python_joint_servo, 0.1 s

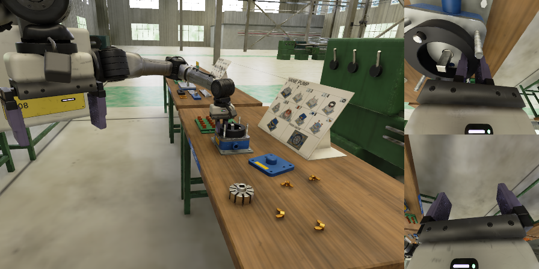R joints 105 26 -88 94 -76 97 -110, 519 -78 1131, 0 0 -100, 0 -100 0, 94. L joints 105 112 -114 117 79 -83 -27, 259 583 903, 1 2 -100, -57 -82 -2, 18. Torso joints 304. Camera 911 -175 1256, -66 66 -36, 70 72 2
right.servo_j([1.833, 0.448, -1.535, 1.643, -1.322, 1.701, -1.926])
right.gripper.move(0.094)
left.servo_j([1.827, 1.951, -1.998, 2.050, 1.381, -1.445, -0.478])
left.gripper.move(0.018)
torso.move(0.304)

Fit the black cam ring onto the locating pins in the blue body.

right.servo_j([1.833, 0.447, -1.535, 1.640, -1.323, 1.701, -1.928])
left.servo_j([1.825, 1.945, -2.000, 2.047, 1.382, -1.441, -0.476])
left.gripper.move(0.033)
